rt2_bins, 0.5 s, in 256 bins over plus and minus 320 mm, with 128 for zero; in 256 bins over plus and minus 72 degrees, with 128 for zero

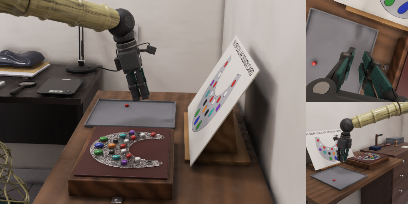R 802 -81 943, 26 3 -97, 16 -99 1, 21. Base. Camera 1123 -1292 1380, -21 91 -35, 97 23 1

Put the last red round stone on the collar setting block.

0 107 166 114 128 128 128 207 128 128 128
